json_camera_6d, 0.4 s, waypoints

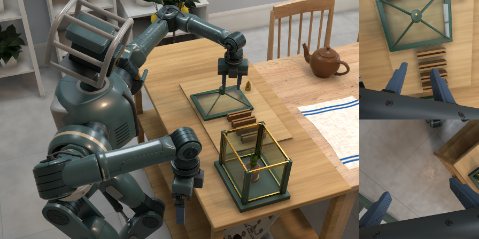R 14 213 1259, 0 75 66, 19 -64 74, 110. L 200 -130 1888, 1 70 71, 100 4 -5, 44. Base. Camera 1321, 0 -75 -66
{"right": {"position": [0.014, 0.213, 1.259], "rotation": [-0.982, -0.126, 0.144, 0.191, -0.645, 0.740], "gripper": 0.110}, "left": {"position": [0.200, -0.130, 1.888], "rotation": [0.059, -0.709, 0.703, 0.998, 0.036, -0.047], "gripper": 0.044}, "base": [0.000, 0.000, 0.000]}

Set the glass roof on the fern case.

{"right": {"position": [0.014, 0.213, 1.259], "rotation": [-0.982, -0.125, 0.145, 0.191, -0.644, 0.741], "gripper": 0.110}, "left": {"position": [0.177, -0.160, 1.998], "rotation": [-0.160, -0.650, 0.743, 0.987, -0.103, 0.122], "gripper": 0.044}, "base": [0.000, 0.000, 0.000]}
